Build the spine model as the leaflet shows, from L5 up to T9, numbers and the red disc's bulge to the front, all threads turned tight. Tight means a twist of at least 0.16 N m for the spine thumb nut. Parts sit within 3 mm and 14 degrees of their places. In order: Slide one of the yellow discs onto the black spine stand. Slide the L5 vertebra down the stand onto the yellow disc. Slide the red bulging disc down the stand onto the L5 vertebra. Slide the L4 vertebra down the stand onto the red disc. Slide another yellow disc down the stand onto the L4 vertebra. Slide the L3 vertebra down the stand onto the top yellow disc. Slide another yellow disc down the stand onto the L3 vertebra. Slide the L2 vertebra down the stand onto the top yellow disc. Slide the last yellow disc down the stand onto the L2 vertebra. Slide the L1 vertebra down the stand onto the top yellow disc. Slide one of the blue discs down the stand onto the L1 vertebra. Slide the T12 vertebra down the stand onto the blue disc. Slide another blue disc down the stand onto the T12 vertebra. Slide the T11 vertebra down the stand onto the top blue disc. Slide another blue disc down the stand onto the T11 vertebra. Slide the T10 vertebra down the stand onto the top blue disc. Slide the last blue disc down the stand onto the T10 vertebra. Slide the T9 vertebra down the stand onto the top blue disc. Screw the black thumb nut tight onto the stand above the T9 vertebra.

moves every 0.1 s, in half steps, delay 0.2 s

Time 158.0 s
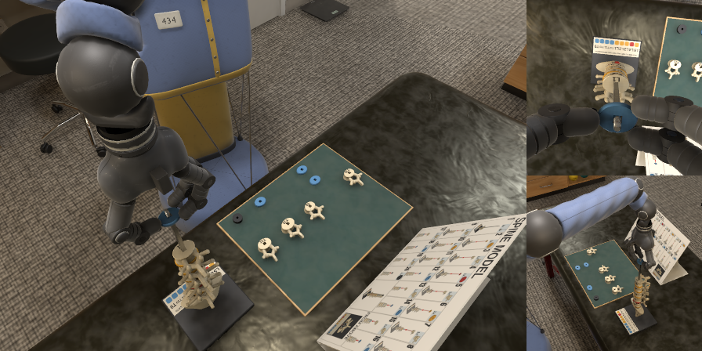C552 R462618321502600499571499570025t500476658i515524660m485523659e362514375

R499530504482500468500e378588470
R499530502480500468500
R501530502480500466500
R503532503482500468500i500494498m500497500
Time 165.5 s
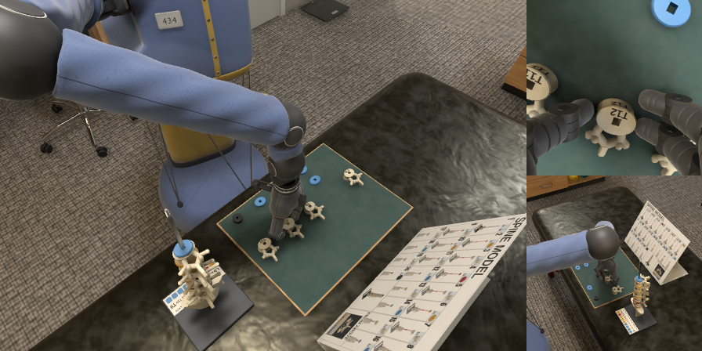C552 R510709372502600502543497590036t500472677i515532678m485529678e421561351

Rt500507498m500485498
Rt500509497m500484497
Rt500512496m500482495
Rt500514495m500480493
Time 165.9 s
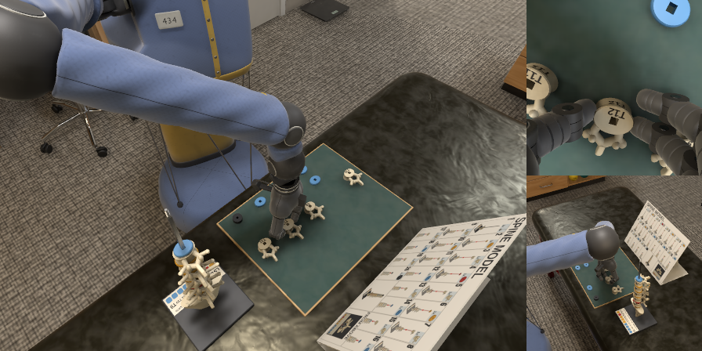C552 R510709372502600502543497590035t500471677i515531678m485526680e421561351

Rt500512496m500493498
hold
R499496502t500508497m500494498
R501482502t500507498m500491498
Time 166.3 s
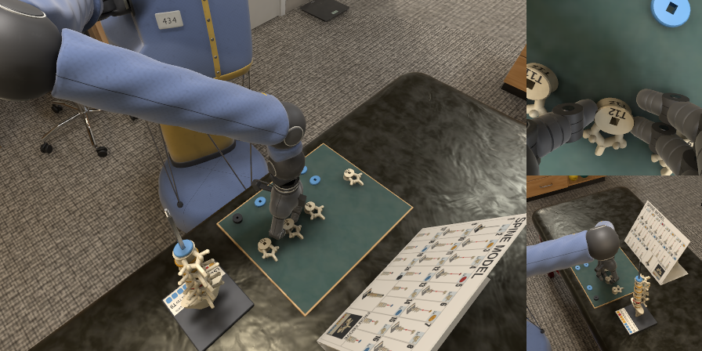C552 R510709372502600502543497590034t500473676i515531678m485528680e420561351

R501464502t500505499
R501448502m500489498
R499444502e487466509
R500462500e492478506
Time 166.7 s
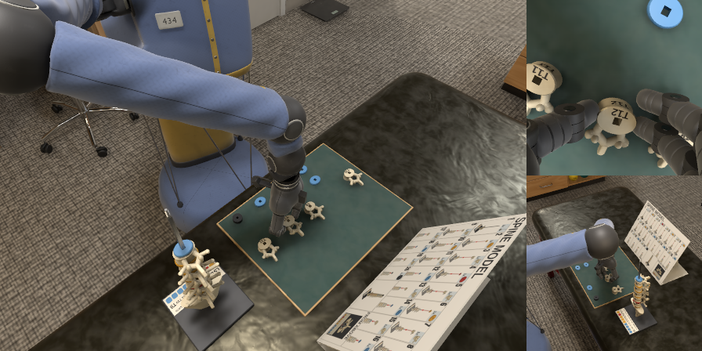C552 R510703372502600502543497590034t500473676i515531678m485529680e419557352

R502484501e499494502
hold
hold
R488462491
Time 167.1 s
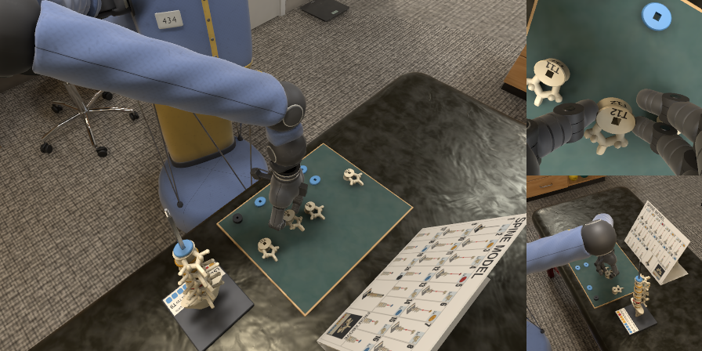C552 R510698372502600502543497590034t500473677i515531678m485528680e418554353

R477422479501502498500
R470400473501504498500e435442512
R468398471501504498500e439438519
R473396470
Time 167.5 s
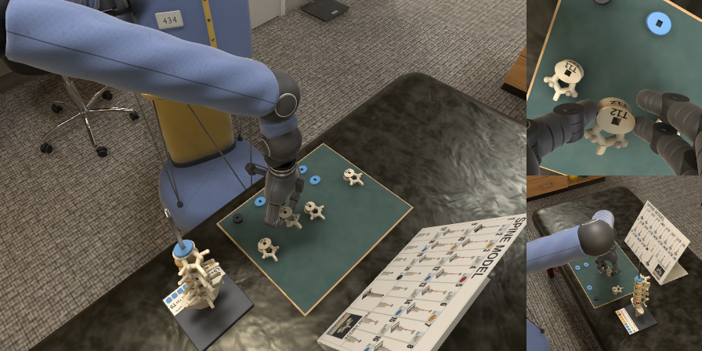C552 R506685368503600502544497590034t500473677i515531678m485528680e408545354

R470398471502504501500
R470396471502504501500
R469396469502504501500e443450526
R471396469e449450528
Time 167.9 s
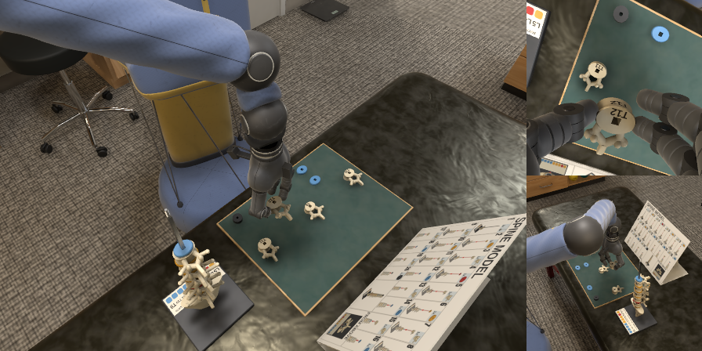C552 R499663361505600503546495589034t500473677i515531678m485528680e394533359

R471394469500502500500e449454528
R470396471500504500500e453456529
R468398471502504501500e456458532
R471398469502504501500e462460533
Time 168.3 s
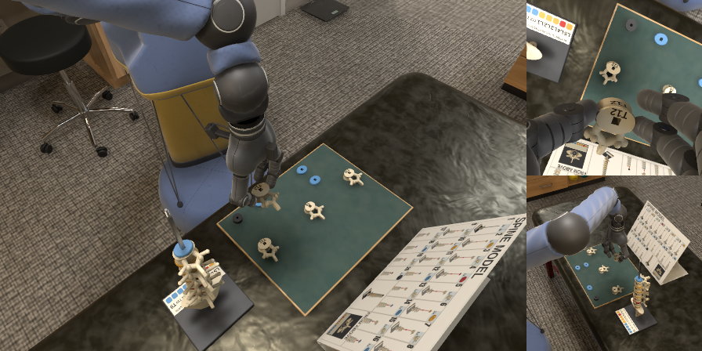C552 R492640354506600503548494587034t500473677i515531678m485528680e382522365

R471396469e465462532
R471396469500504500500e470462534
R469398469500504500500e474462535
R462402463502504501500e474466535
